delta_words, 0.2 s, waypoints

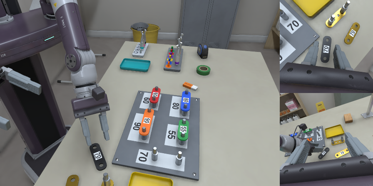R -259 297 337, 90 38 -22, -27 9 -96, 94. L -129 477 391, 17 84 -52, -92 -6 -39, 40. Camera 557, -1 63 78, 100 2 0

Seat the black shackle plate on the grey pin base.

R right 0 tipaway 0 L left 10 down 30 near 6 tipnear 1 ccw 2
